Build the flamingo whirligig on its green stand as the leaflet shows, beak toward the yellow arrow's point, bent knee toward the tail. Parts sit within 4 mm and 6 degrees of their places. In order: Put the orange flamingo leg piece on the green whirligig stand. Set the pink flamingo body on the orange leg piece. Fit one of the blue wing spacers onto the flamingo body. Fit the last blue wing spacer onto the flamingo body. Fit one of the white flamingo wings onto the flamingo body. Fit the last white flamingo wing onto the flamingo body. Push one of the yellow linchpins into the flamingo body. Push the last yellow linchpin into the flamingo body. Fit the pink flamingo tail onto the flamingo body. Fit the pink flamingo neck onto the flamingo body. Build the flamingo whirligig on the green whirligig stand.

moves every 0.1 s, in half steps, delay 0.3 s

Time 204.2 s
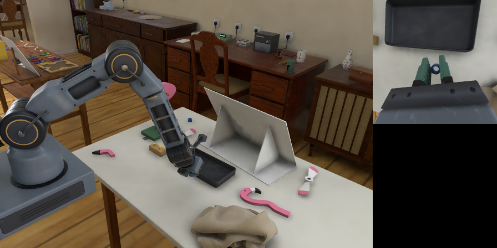C528 R510675487526578557587506451021e460561450

R478476574532492518500
R478474574532490518500
R479474571534490517500
R480472569534490517500
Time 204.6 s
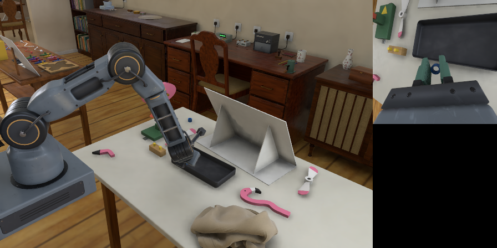C528 R506671502515565575588526460021e461563453

R480472569532490518500
R480470569532490518500
R480470569532490518500
R481470566532490518500
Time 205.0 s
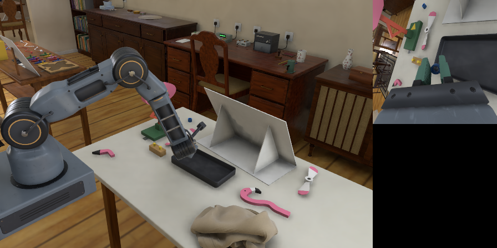C528 R501665517501546589586545475021e462568458

R481468566532490518500
R481468564530490519500
R481468564530490519500
R480468563532490518500
